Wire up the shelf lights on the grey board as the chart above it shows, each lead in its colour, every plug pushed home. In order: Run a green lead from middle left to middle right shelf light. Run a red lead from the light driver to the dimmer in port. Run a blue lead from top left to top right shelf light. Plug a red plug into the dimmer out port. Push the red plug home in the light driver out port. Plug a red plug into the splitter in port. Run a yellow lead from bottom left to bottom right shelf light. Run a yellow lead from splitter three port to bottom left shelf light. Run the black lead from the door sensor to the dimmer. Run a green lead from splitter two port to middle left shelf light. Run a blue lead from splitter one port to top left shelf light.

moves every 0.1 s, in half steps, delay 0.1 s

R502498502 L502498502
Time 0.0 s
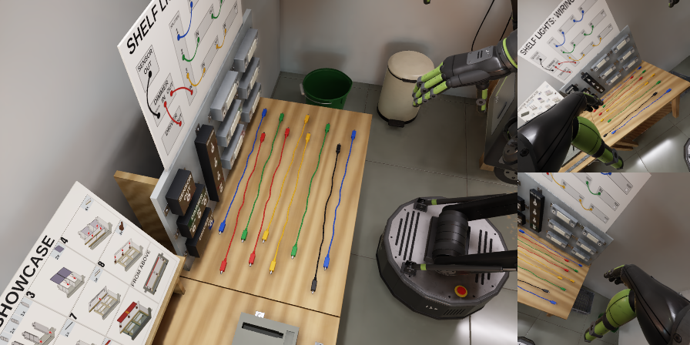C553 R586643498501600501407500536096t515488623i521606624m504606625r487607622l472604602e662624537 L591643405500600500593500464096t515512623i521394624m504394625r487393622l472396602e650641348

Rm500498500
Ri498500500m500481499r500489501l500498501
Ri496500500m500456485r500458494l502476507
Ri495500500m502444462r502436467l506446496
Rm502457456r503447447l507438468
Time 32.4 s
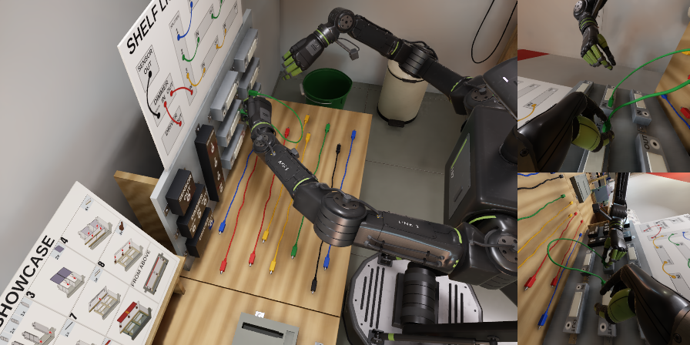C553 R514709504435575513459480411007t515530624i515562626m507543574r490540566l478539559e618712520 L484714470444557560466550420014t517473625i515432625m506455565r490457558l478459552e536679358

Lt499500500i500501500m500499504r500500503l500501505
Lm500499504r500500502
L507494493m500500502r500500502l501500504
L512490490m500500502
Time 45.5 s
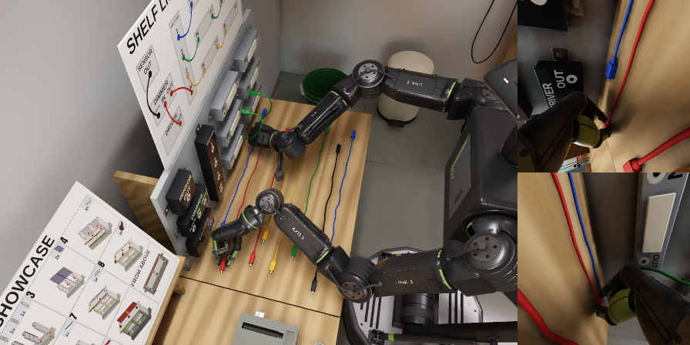C553 R493761485506570571402489519005t513528624i517553626m506544574r490540566l479539560e573699486 L467762373484571431597499476000t516463624i516442626m507455562r490457556l478459551e554744353

Rt505535486i506468482l501500497
Rm500500497r500500497
Rt505526491i505476489m500500497r500500497l501501497
Rt505517496i503484494m500500497
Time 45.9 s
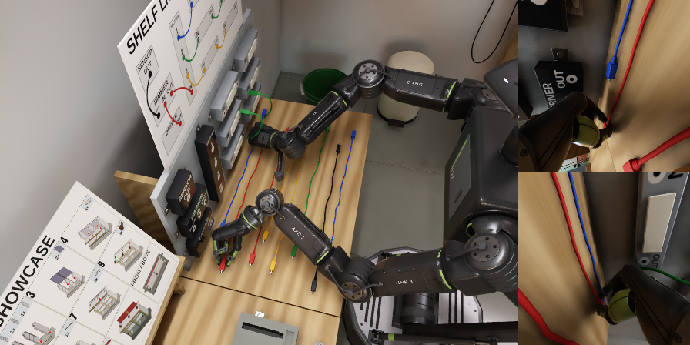C553 R493761485506570571402489519002t511531624i517551625m506544571r490540563l479539557e573699486 L467762373484571431597499476000t516463624i516442626m507455562r490457556l478459551e554744353

Rm500500497r500500497
Rt505519495i503482493m500500497r500500497l500500498
Rt505523493i504480491m500500497
Rt504519494i502485493m500500499r500500499
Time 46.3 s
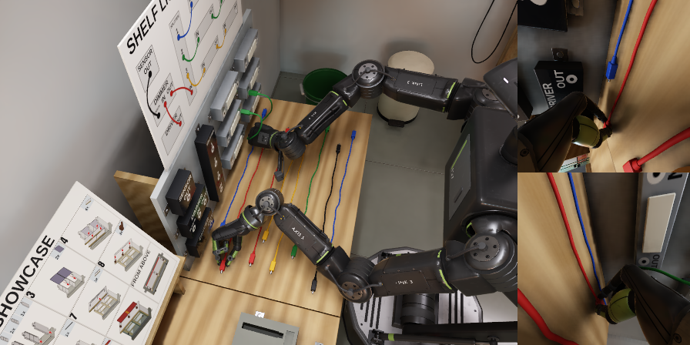C553 R493761485506570571402489519003t512530625i518551626m506544567r491540559l479540554e573699486 L467762373484571431597499476000t516463624i516441626m507455562r490457556l478459551e554744353

Rt504509497i500499498m500500504r500500503l500500502
Rt503499499i498515501m500499507r500500504l500499505
Rt503496500i498515500m500500507r500499504l500499505
Rt503494500i498514499r500500502
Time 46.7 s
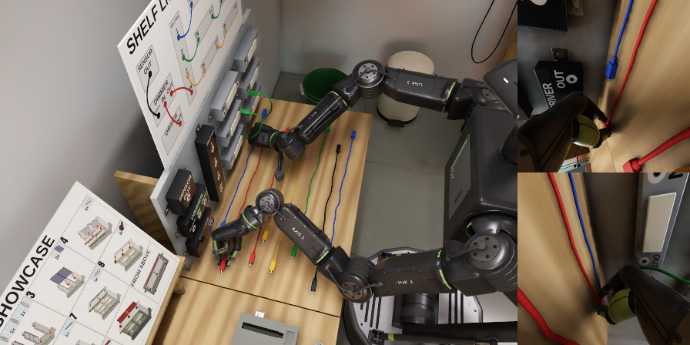C553 R493761485506570571402489519005t513531624i516559626m506543571r491540562l479539556e573699486 L467762373484571431597499476000t516463624i516442626m507455562r490457556l478459551e554744353

Rt503493501i499507499r500500502l500500502
Rt503494501i500502500m500500501
Rt503495501r500500502
R502496498t503495501e498494498
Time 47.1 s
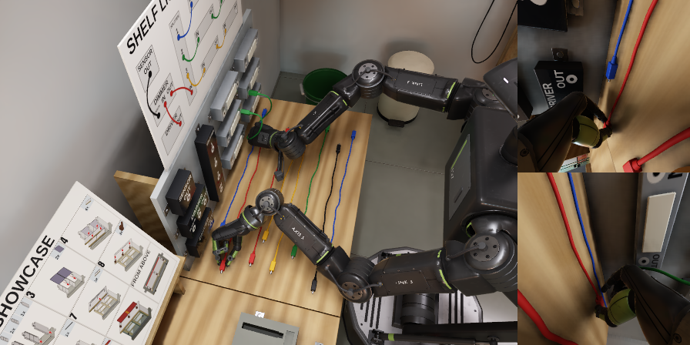C553 R493761485506570571402489519014t514527624i515569625m506543574r491539564l478539559e573699486 L467762373484571431597499476000t516463624i516441626m507455562r490457556l478459551e554744353

R504490499i500499500r499501501e496490497
R507480497500502502500t503497501r499501501
R507470497t501500500
R507470497500502502500t499503500
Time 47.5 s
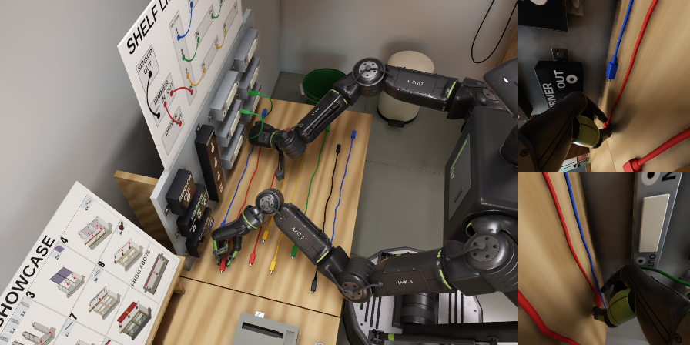C553 R493758484506570571403488520018t517522625i515568626m506543574r490540566l478539559e573696487 L467762373484571431597499476000t516463624i516442626m507455562r490457556l478459551e554744353

R507478497
R502488498
Lt504470486i507532483
hold
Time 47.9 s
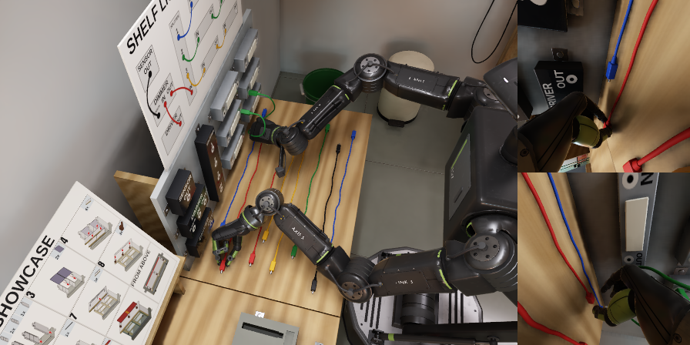C553 R494755484506570571403488520015t516525625i515568626m506543574r490540566l478539559e574695487 L467762373484571431597499476000t516463624i516442626m507455562r490457556l478459551e554744353

R502496498
hold
R502496500500500502500
R500500500t499503499i500498499
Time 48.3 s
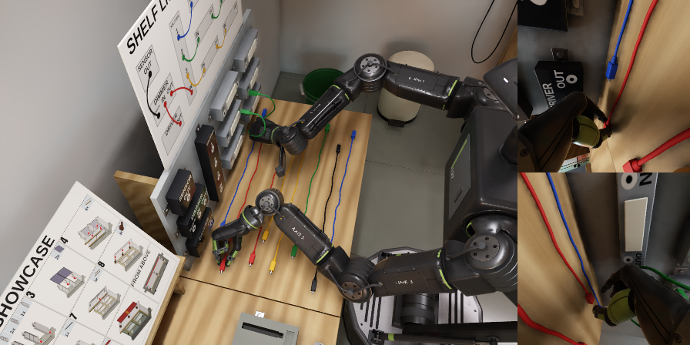C553 R494754484506570571403487520015t516525625i515568626m506543574r490540566l478539559e574695487 L467762373484571431597499476000t516463624i516442626m507455562r490457556l478459551e554744353

R500504502t500512497i501489497m500500499r500500499l501500499
R500510502t500503499i500498499m499500500r501500500l501500500
R498516502t501512497i502489497m500500498r500500499l500500499
R498520502t502520493i503481493m500500497r500500497l500500497
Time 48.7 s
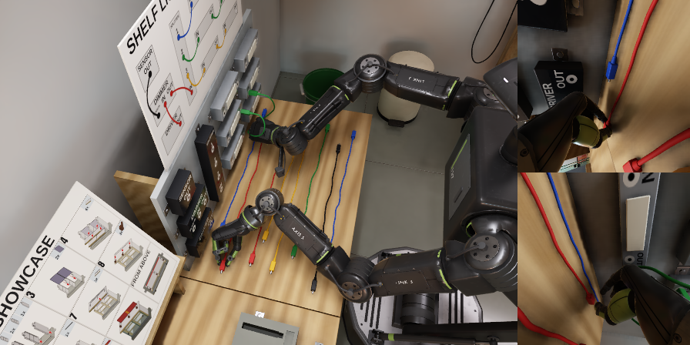C553 R494756485505570571403487520005t516532623i516562624m506543574r490540565l479539559e574696487 L467762373484571431597499476000t516463624i516442626m507455562r490457556l478459551e554744353

R500518502t503527489i504475489
R502514500t499490503i498510504m500500502r500500502l500500502
R502516498t499487504i498513505m500500502r500500502l500500502
R502520498500498498500i497516505m500500503r500500502 Lt503471487i506531484
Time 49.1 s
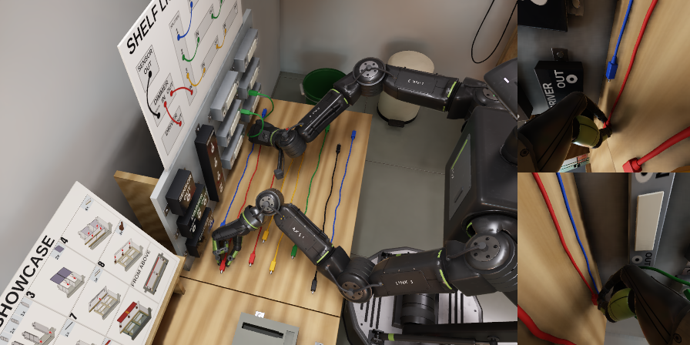C553 R493758485505570571403486520000t516539622i518553622m506543572r490540564l479539558e573698486 L467762373483571431597499476000t516463624i516442626m507455562r490457556l478459551e554744353

Ri498512502r500500501l500500501 Lt503478491i505525489l500499500
Ri499504500 Lt503475489i505527487
Rt502503500i500497500 Lt504471487i506529485
Rt502506500i501493499l501500500 Lt504469485i506531483
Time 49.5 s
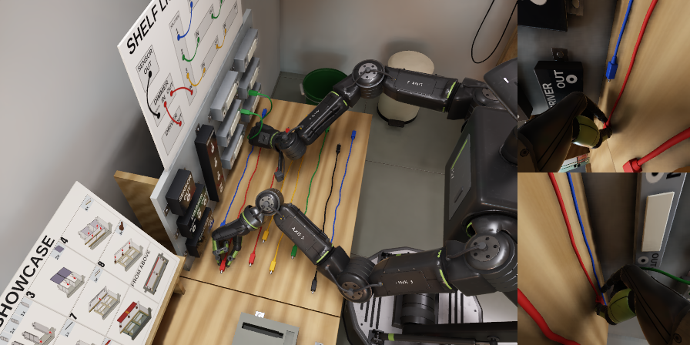C553 R493761485505570571403487520011t513530624i515569626m506543574r490540566l478539559e573699486 L467762373484571431597499476000t515463624i516442626m507455562r490457556l478458551e554744353

Rt502505500
Rt502505500i501494500 Lt504470486
Rt502504500i500496500
Rt502504500i500496500
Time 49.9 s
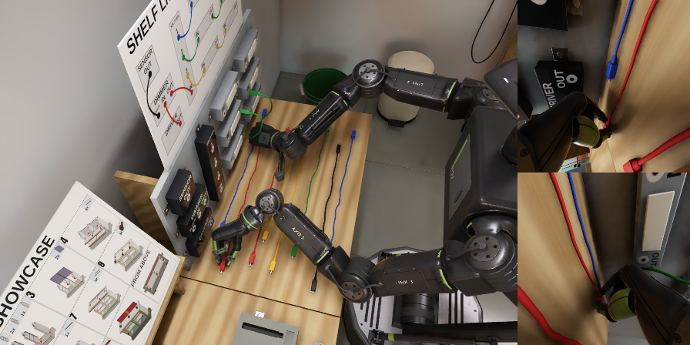C553 R493761485505570571403487520003t513535624i516561626m506543574r490540566l479539559e573699486 L467762373484571431597499476000t515463624i516442625m507455562r490457556l478458551e554744353

Rt502503499
Rt503516495i502484495m500500498r500501498l500500499
Rt505527488i505473488m500500497r500500497l500500497
Rt504527488i505473487m500500497l501500497
Rt503519493i503481493m500500497r500500497
Rt503515495i503485495m500500497r500500497l501501497
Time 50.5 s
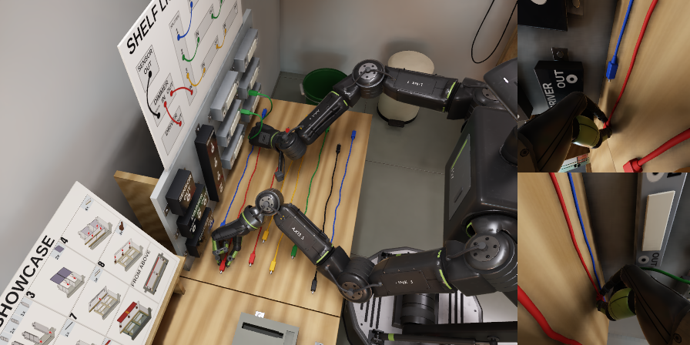C553 R493761485505570571403487520000t514537624i516559625m506543571r490540563l479539557e573699486 L467762373484571431597499476000t515463624i516442625m507455562r490457556l478458551e554744353

Ri502484494m500500497
Ri503484494m500500497r500500497
Rt503516495m500500497r500500497l500500498
Rm500500497l500500498
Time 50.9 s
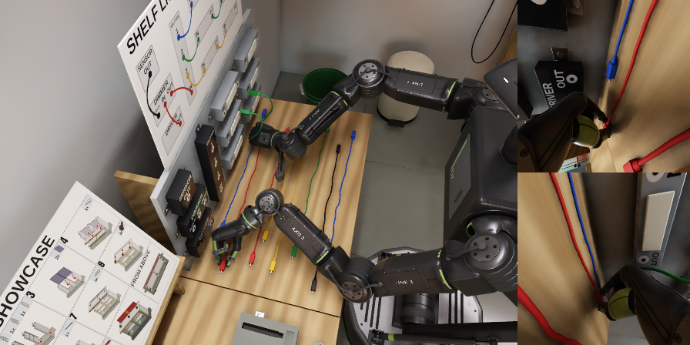C553 R493761485505570571403487520000t514537624i516559626m507544567r490540560l479540554e573699486 L467762373484571431597499476000t515463624i516442625m507455562r490457556l478458551e554744353

R504492499m500500497r500501497l500500498 L506494499
R509484495500502500500t503520492i503480492m500500497l500501498 L510486500
R520470489t503516494i502484494 L523472498t504474489i505527487
R536462479500502500500m500501498r499501499e506474513 L537462494502502502500t503482493i503519492
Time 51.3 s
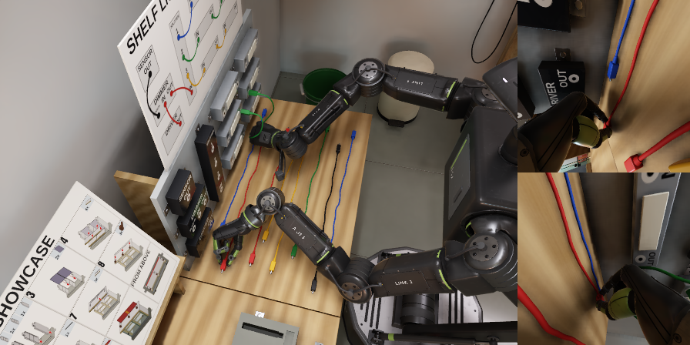C553 R495758484506570571403487520000t514537624i516559626m507544564r491541557l479541551e574697487 L469759373484571431597499476000t515463624i516442625m507455562r490457556l478458551e555745352

R557464471l500501499e509470518 L557466487504504503500t503485495i502516494
R577476464500502500500t503518493i503482493m500501499r499502499e513478522 L574476481504504501500t503482493i503519492
R590484458t503521492i504479492l500501500 L585484477502504500500t503478491i502522490
R596490455t504525490i505476490 L591488476502504500500t503475490i505525489
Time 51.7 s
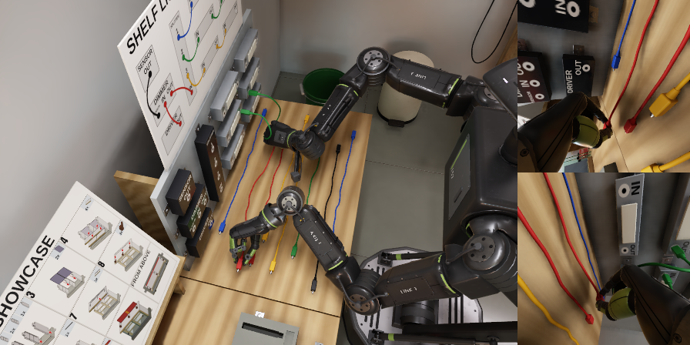C553 R511753476506570571403487521000t514537624i516559626m507545563r490542556l478542551e577692493 L484754370480572434596501472001t516464624i517442626m507455562r490457556l478458551e561752345

R596490455502502500500t504527488i505473487 L591488476502504500500t504472488i505528486
R598494455t505530486i504470485e500500502 L591490476504506501500t505470486i501531483
R587492453502498500500t505532485i506469484e493486491 L581490474504508501500t507469485e526512480
R569490448502494500500e483470477 L567486476504510501500i506530484e530516462
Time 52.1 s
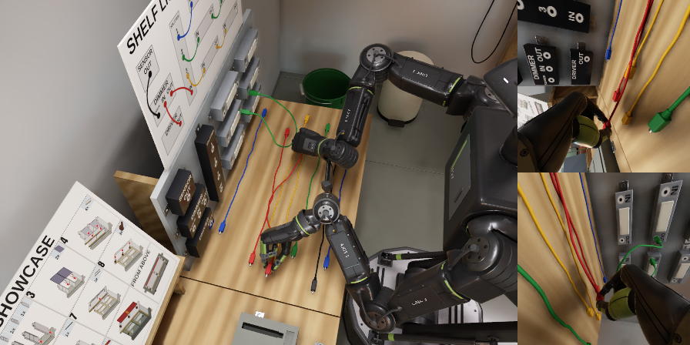C553 R531751467504570572403485520000t513537624i517558626m507545563r490543556l478542551e578691494 L503751365475574437594503467000t514463624i516442625m507455562r490457556l478458551e570759337

R539492444500486502500e477464464 L540486478506518501500
R504492438499476504500e477468464 L509482479506524501500
R480494436499470506500t506527488i504473487 L489480482506530501500t507470486
R466490436499468508500t506519493i503481492r500501499l500500499 L477478482508532503500t506478491i504523490
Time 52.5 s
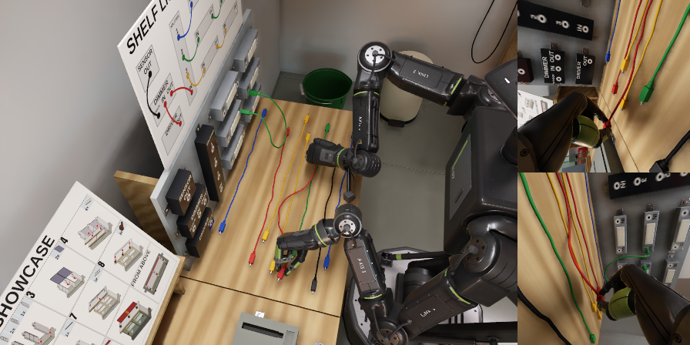C553 R534749454490570571402482504000t511538624i517558626m507545563r490543556l478542551e574685486 L506748361464576446587506451000t515463624i516442625m507455562r490457556l478458551e574760328

R464490435497466508500t506515495i502485494 L475478482510534504500t505480493i503520492
R464490435497464508500i501484494 L475476482510534504500t504477491i504523490
R463490437499464508500t505519493i500481492 L475476482508534503500t502474489i505526488
R463490439499464508500t506523491i502478491l501500501 L475478482508534503500t503470486i506529485
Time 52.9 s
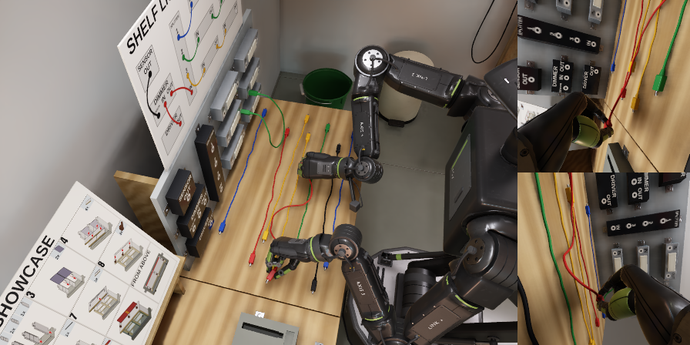C553 R524748439468569565405477478000t512537624i516558626m507545563r490544555l478542550e571684482 L500743358450578463571512431000t518464624i517442626m507455562r490457556l478458551e575757317

R463492439496464510500t506526489i504475489r500500501 L475478482510534504500t503469485i505531483
R461492439496464510500t507529487i506472487 L474478484510536504500i506531484
R459492441496464510500t507532485i506469484e499520504 L474482484510536504500
R457494442494464509500t507533484e501522508 L474484484510534504500
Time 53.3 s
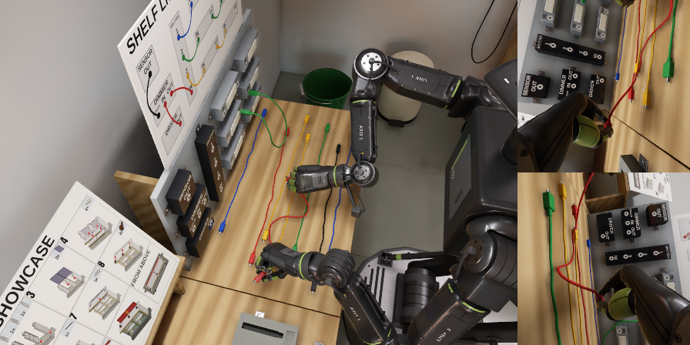C553 R515746424448568552416470454000t512537624i516558625m507545562r490543556l478542551e570685480 L493739354441579483550519415000t518463624i516442625m507455562r490457556l478458551e575753307

R452498446493464507500 L476488486510534504500
R446498447491464507500 L476492486509534506500
R444500446491464509500 L476496486509532506500e495490481
R444498446491464509500 L476494486509532506500
